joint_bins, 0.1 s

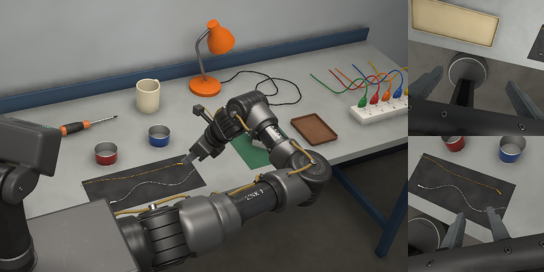R joints 39 83 -30 99 -70 8 70, 489 -534 971, 44 31 -84, 58 -82 0, 38. L joints 132 -1 -108 96 -66 40 -171, 457 -6 1137, 0 0 -100, 0 -100 0, 110. Torso joints 724. Camera -533 23 2020, 66 -39 -64, -44 -89 8

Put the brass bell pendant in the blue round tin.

152 115 110 107 114 122 109 70 128 128 128 128 128 128 128 255 127
